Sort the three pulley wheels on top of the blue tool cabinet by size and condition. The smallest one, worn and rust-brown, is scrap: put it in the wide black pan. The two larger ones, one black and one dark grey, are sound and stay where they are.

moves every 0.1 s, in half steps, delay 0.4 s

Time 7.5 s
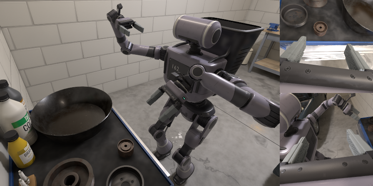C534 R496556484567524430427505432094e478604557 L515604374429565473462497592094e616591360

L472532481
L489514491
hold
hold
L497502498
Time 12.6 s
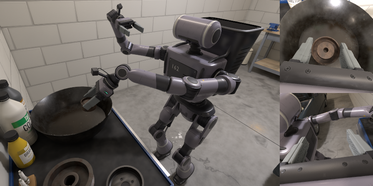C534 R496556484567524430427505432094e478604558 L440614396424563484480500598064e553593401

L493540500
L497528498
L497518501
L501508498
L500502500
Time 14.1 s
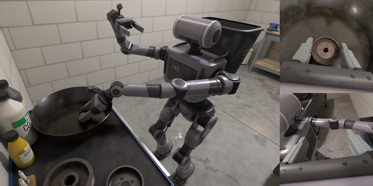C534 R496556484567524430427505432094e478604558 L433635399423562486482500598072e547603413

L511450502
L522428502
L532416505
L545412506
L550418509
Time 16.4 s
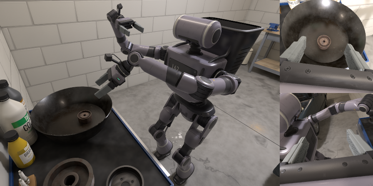C534 R496556484567524430427505432094e478604558 L454600403423562486483500598094e562586388

done
